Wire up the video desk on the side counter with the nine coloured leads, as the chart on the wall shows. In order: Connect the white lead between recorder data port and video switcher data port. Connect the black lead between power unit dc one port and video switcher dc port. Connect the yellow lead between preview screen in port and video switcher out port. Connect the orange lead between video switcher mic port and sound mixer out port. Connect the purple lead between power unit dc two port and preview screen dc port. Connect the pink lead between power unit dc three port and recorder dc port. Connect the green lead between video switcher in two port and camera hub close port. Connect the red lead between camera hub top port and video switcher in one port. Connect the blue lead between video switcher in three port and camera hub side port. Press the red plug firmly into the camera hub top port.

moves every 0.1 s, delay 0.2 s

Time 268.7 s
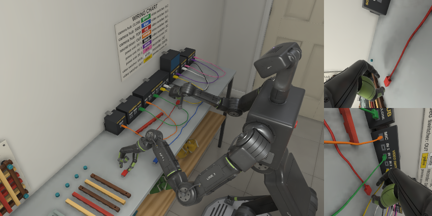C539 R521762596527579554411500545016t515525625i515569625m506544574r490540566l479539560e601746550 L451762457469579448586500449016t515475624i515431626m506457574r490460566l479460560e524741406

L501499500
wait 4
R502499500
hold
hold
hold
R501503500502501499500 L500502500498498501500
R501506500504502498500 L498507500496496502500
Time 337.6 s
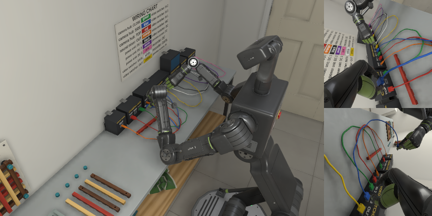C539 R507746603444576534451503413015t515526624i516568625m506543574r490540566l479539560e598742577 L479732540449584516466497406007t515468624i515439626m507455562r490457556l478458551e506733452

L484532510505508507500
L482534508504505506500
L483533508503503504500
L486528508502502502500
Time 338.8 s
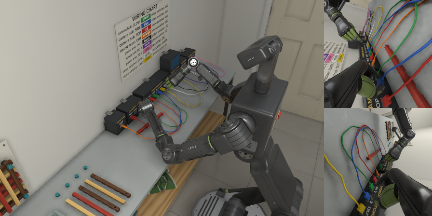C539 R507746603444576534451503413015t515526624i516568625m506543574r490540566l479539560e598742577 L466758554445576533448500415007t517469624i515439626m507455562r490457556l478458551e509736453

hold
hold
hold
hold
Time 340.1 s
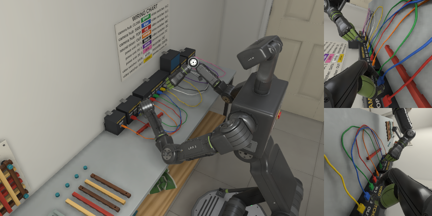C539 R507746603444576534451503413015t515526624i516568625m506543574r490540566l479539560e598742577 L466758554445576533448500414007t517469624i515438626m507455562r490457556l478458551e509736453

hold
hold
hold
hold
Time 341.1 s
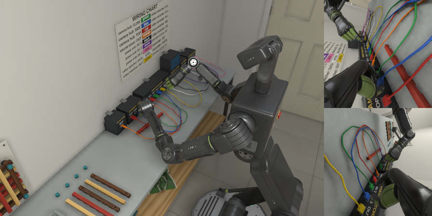C539 R507746603444576534451503413015t515526624i516568625m506543574r490540566l479539560e598742577 L465759554445577533447499415007t515469624i515438626m507455562r490457556l478458551e509735455

L496503501499502500500
hold
hold
hold
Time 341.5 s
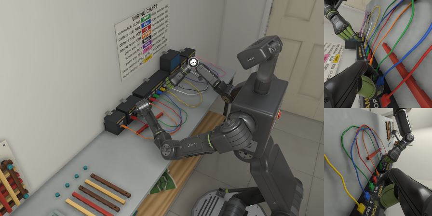C539 R507746603444576534451503413015t515526624i516568625m506543574r490540566l479539560e598742577 L463761555447578533444497417007t515469624i515438626m507455562r490457556l478458551e508733457

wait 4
L500499499
L499499499500500499500
L498498500
L498499500500500499500
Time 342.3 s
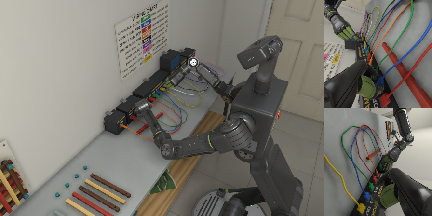C539 R507746603444576534451503413015t515526624i516568625m506543574r490540566l479539560e598742577 L462761555447578533444497417007t515469624i515438626m507455562r490457556l478458551e508733457

L498499500
L498498500
hold
L499498499
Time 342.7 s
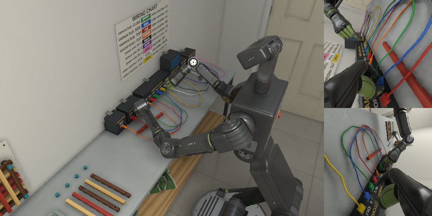C539 R507746603444576534451503413015t515526624i516568625m506543574r490540566l479539560e598742577 L461761556448579533444497417007t515469624i515438626m507455562r490457556l478458551e508732458

L499499499
hold
hold
Lt501485495i503517494
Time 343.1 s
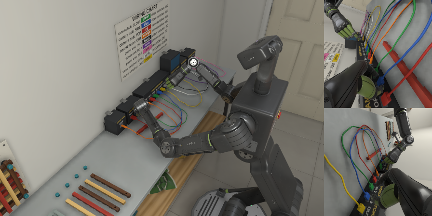C539 R507746603444576534451503413015t515526624i516568625m506543574r490540566l479539560e598742577 L461761556448579533444497417007t515469624i515438626m507455562r490457556l478458551e508731459

Lt502481494i504521492
L499499499t501478492i504524490
Lt501484495i503518494
L498499500t500487496i502514495
L497499500t501484495i503517494
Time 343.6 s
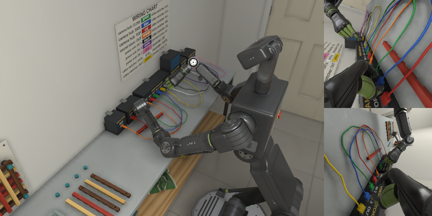C539 R507746603444576534451503413015t515526624i516568625m506543574r490540566l479539560e598742577 L461761556448579533444497417007t515469624i515439626m507455562r490457556l478458551e507731459

L497499500t501480493i503520492
L497499500501500500500t501478492i504523491
L496499500t501475491i504525490
Lt501473489i505528488
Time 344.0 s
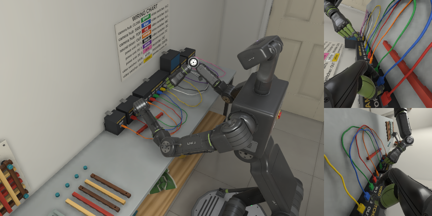C539 R507746603444576534451503413015t515526624i516568625m506543574r490540566l479539560e598742577 L460761556448579533444497417007t516469624i515439626m507455562r490457556l478458551e507731459

hold
L499499500
Lt501473489
hold
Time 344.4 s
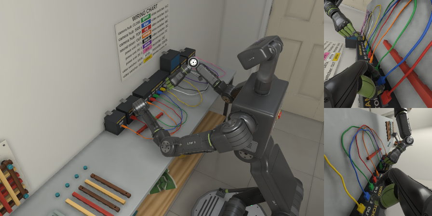C539 R507746603444576534451503413015t515526624i516568625m506543574r490540566l479539560e598742577 L460761556449579533444498417006t516468624i518439626m507455562r490457556l478458551e507730460

hold
L497499500
L497499501
L496498502
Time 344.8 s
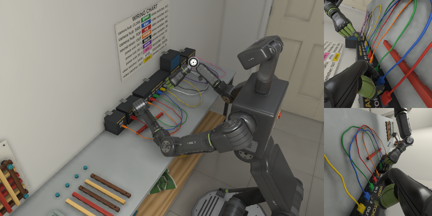C539 R507746603444576534451503413015t515526624i516568625m506543574r490540566l479539560e598742577 L460761557449579533444498417006t516468624i517439626m507455562r490457556l478458551e507730460

L494498502
L493498503
L492498503
L491499502
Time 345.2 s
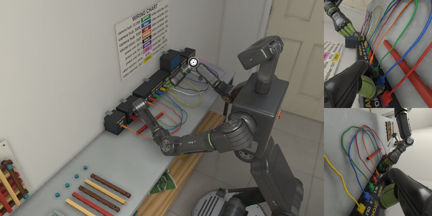C539 R507746603444576534451503413015t515526624i516568625m506543574r490540566l479539560e598742577 L459761557449579533444498418006t518468624i517439626m507455562r490457556l478458551e507729461

L493500501
L494500500
Lt498474490i504528487
hold
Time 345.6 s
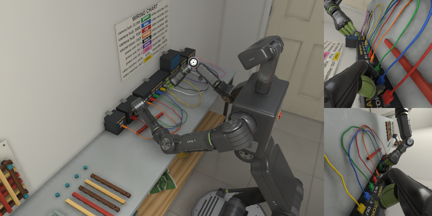C539 R507746603444576534451503413015t515526624i516568625m506543574r490540566l479539560e598742577 L458760558449579533443498418006t519468624i517439626m507455562r490457556l478458551e507728462

hold
L496499500t500474489
L499499499
L502499498
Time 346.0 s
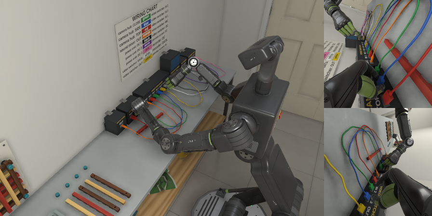C539 R507746603444576534451503413015t515526624i516568625m506543574r490540566l479539560e598742577 L459760558449579533443498418006t518468624i515439625m507455562r490457556l478458551e507728462

L504498497
hold
Lt502476491i505525489
Lt501479493i504522491
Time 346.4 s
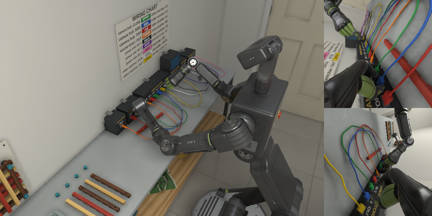C539 R506746603444576534451503413015t515526624i516568625m506543574r490540566l479539560e598742577 L459761558448579533444498417007t517469624i515439625m507455562r490457556l478458551e507730460

Lt501482494i503519493
Lt501485496i503515495
Lt501495499i501505499
Lt500501500i500499500
Lt500503500i499497500
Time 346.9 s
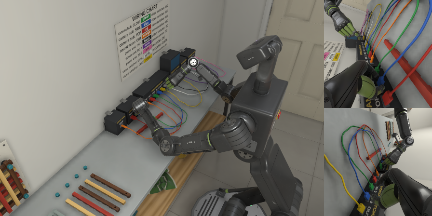C539 R507746603444576534451503413015t515526624i516568625m506543574r490540566l479539560e598742577 L459760558448579533444498417008t517470624i516439626m507455562r490457556l478458551e507730460

Lt500504499i499496499
L501499499t499505499i499494499m500501505r500502503l500501504
Lt499503500i500496500m500501504r500501503l500501503
Lm500501508r500502506l501502506
Lt499500501m499500505r500501503l500500503
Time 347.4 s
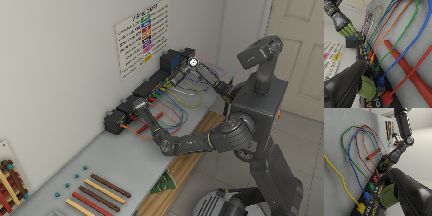C539 R507746603444576534451503413015t515526624i516568625m506543574r490540566l479539560e598742577 L460760557448579533444498417014t516474624i515434625m507455563r490457556l478459551e507730460

L500499499l500500503
Lm500500502r500500502l500500502
L501496499t500499500m500500502
L503492498m500500502r500500502
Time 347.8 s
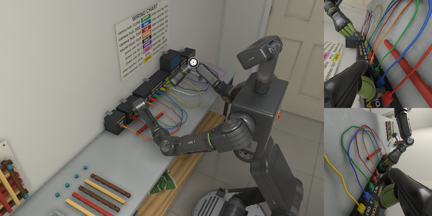C539 R507746603444576534451503413015t515526624i516568625m506543574r490540566l479539560e598742577 L459760557448579533444498417016t515475625i515432626m506456570r490459561l478460557e507730460

L509485493m500500502r500500502l500500501
L517479488m500500502r500500502
L525475483m500500502r500500502
L529474481
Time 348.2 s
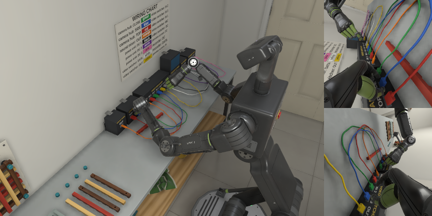C539 R507746603444576534451503413015t515526624i516568625m506543574r490540566l479539560e598742577 L461757557448579533444498417016t515475625i515432626m506457572r490459564l478460558e507730459

L524479484r500501501l501501501
L516487490
L507494495
hold
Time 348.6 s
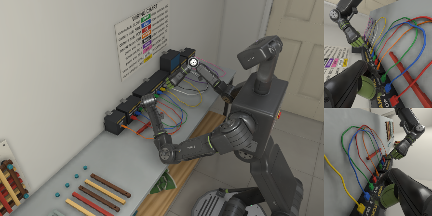C539 R507746603444576534451503413015t515526624i516568625m506543574r490540566l479539560e598742577 L473746549448579533444498417015t515475625i515432626m506457574r490460566l478461559e506734450

hold
L501498499
L500499499
L495502498501499501500
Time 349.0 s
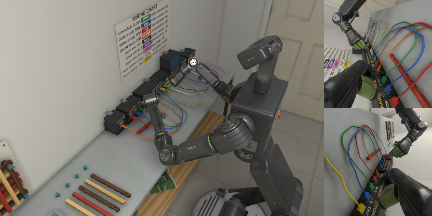C539 R506746603444576534451503413015t515526624i516568625m506543574r490540566l479539560e598742577 L474746549448579533444498417015t515475624i515432626m506457574r490460566l479461560e506734450

L487506496502498502500
L479510494502498503500
L473513493503497504500
L472514493504497504500
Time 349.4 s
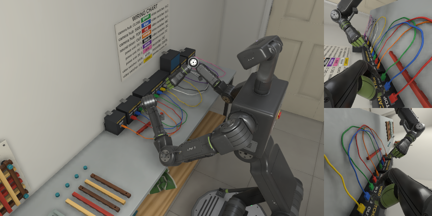C539 R507746603444576534451503413015t515526624i516568625m506543574r490540566l479539560e598742577 L468749548446577534446498416015t515475624i515432626m506457574r490460566l479461560e506734448

L475514494503497503500
L483513497502498502500
L491512500
L496509501
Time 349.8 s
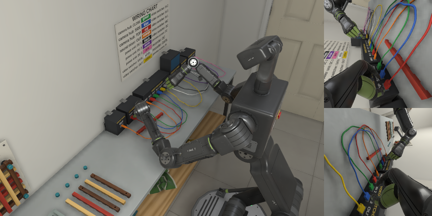C539 R506746603444576534451503413015t515526624i516568625m506543574r490540566l479539560e598742577 L457755546441573535449500414015t515475624i515432626m506457574r490460566l479461560e507735447

L498506501
hold
hold
hold
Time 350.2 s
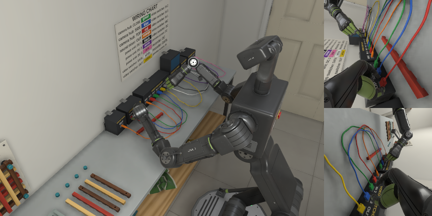C539 R507746603444576534451503413015t515526624i516568625m506543574r490540566l479539560e598742577 L456758547441573535449500414015t515475624i515432626m506457574r490460566l479461560e507735448

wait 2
L500500499
L499501500
L498503500
L498504500
L499504500
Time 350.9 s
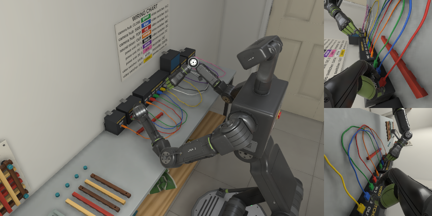C539 R507746603444576534451503413015t515526624i516568625m506543574r490540566l479539560e598742577 L455759547441573535449500414015t515475624i515432626m506457574r490460566l479461560e507735448

L501502500
L501500499
L501500499
hold
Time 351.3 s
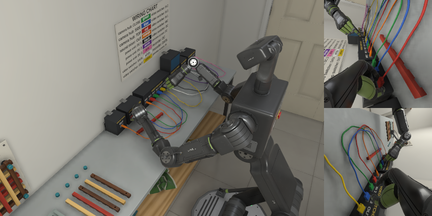C539 R507746603444576534451503413015t515526624i516568625m506543574r490540566l479539560e598742577 L455761547441573535449500414015t515475624i515432626m506457574r490460566l479461560e508736449

hold
Lt499495500i500506500
hold
Lt500495500i501506500
Lt500495500i500502500
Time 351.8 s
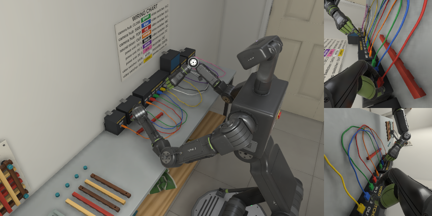C539 R507746603444576534451503413015t515526624i516568625m506543574r490540566l479539560e598742577 L455761547441573535449500414012t515472625i515435626m506457574r490460566l479461560e508736449

Lt501496499i501506498
Lt501485495i502517494m500500498r500499498l500499498
Lt503476490i505526489m500500497r500500497l501500497
Lt503472489i505528488
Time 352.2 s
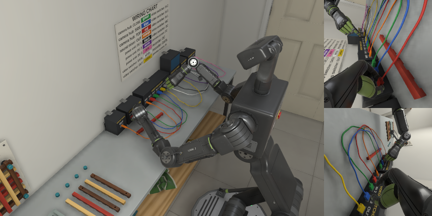C539 R507746603444576534451503413015t515526624i516568625m506543574r490540566l479539560e598742577 L455761547441573535449500414008t515470625i515437626m506457574r490460566l479461560e508736449

Lt503473489m500500497r500500497l501500497
Lm500500497r500500497
Lm500500497l500500498
Lm500500497r500500497l500500498
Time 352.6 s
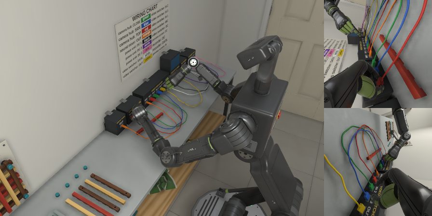C539 R507746603444576534451503413015t515526624i516568625m506543574r490540566l479539560e598742577 L455761547441573535449500414006t515468624i516439625m506456571r490460562l479461556e508736449

hold
Lm500500497r500500497l500499498
hold
Lm500500497r500499498l500499498
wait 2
Lt504474490m500499498r499499499l500499499
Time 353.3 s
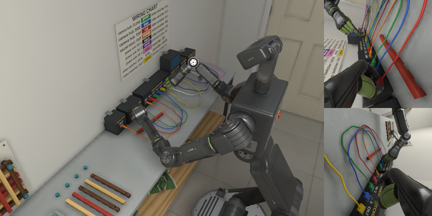C539 R507746603444576534451503413015t515526624i516568625m506543574r490540566l479539560e598742577 L455761547441573535449500414006t515468624i517438625m507456564r491459557l479459552e508736449

L500499499
L499499500
L498499500t504474489r500498499
L497499500
L495499500
L494499501
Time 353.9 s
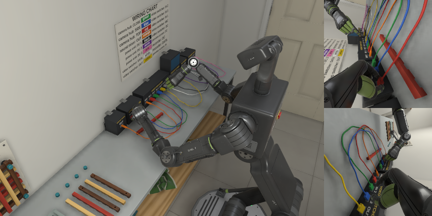C539 R507746603444576534451503413015t515526624i516568625m506543574r490540566l479539560e598742577 L454761547441573535449500414006t516468624i517439625m507455563r490458556l478459551e507735449

L493499501
L493499501
L492500501
hold
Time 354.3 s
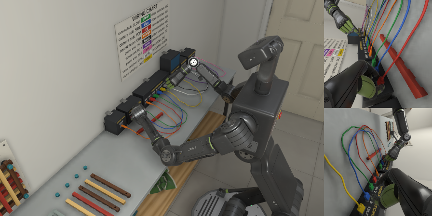C539 R507746603444576534451503413015t515526624i516568625m506543574r490540566l479539560e598742577 L454761548442573535449500414006t518468624i517438625m507455563r490457556l478459551e507734450

hold
L495499500
L498499499
L500499498
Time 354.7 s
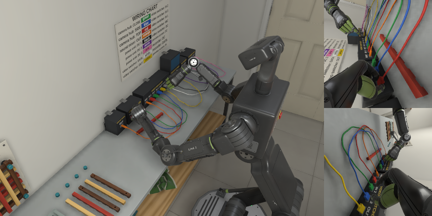C539 R507746603444576534451503413015t515526624i516568625m506543574r490540566l479539560e598742577 L454761548442573535449500414006t518468624i517438625m507455563r490457556l478459551e507734450

L501499498
L501499498
hold
hold
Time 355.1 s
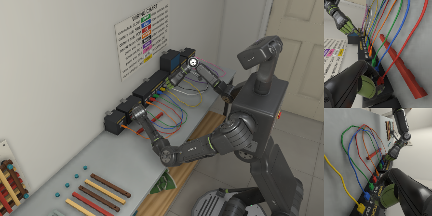C539 R506746603444576534451503413015t515526624i516568625m506543574r490540566l479539560e598742577 L454761548441573535449500414006t517468624i517438625m507455563r490457556l478459551e507735449

Lt501486496i501515495
Lt501500500i500501500
Lt500502500i500498500
Lt501504500i501496500
Lt500505500i500495500m500501503r500501502l500501501
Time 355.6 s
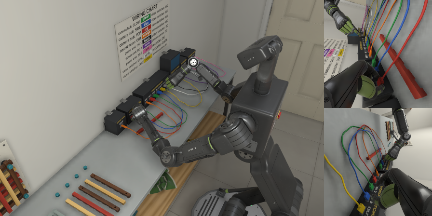C539 R507746603444576534451503413015t515526624i516568625m506543574r490540566l479539560e598742577 L454761547441573535449500414009t516470624i516437626m507455563r490457556l478459551e507735449

Lt499505500i499495499m500501506r500503503l501503503
Lt498502500r500501505l500502505
Li498497500m500500506r500501503
Lm500500506r500499505l500500503
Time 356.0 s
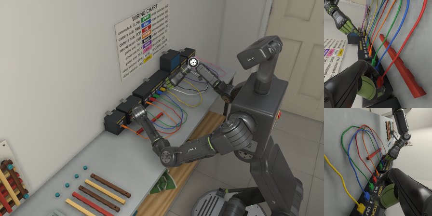C539 R506746603444576534451503413015t515526624i516568625m506543574r490540566l479539560e598742577 L454761547441573535449500414015t516475624i516433625m507456568r490459559l479461554e507735449

Lm500500502r500501505l500499503
L502498500i499498500m500500502r500501505
L503495499m500500502l501500502
L507489496l501500501
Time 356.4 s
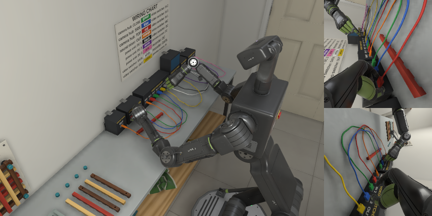C539 R507746603444576534451503413015t515526624i516568625m506543574r490540566l479539560e598742577 L454761547441573535449500414015t515474624i515432625m507457572r490459564l478461557e507735449

L513482492i500500501
L519476487i500501500l500500501
L525472483
L525475483i500502500
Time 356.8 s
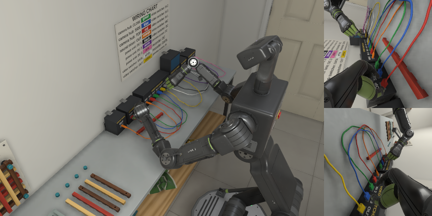C539 R507746603444576534451503413015t515526624i516568625m506543574r490540566l479539560e598742577 L459755545441573535449500414016t515474624i514430626m507457574r490460566l479460559e507736447

L520482487500500500500
L511490493
L504496497
L501499499
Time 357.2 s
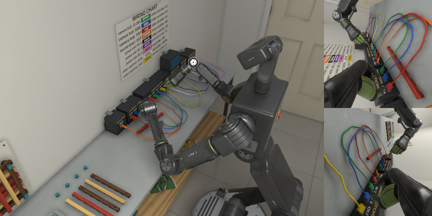C539 R507746603444576534451503413015t515526624i516568625m506543574r490540566l479539560e598742577 L468746539440572535449500414015t515474624i515432626m507457574r490460566l479461559e507737439

hold
hold
R505494496t500488500i499511500 L505494496t500512500i500489499
R510488493 L510488493
R517480490 L516480489e501501496
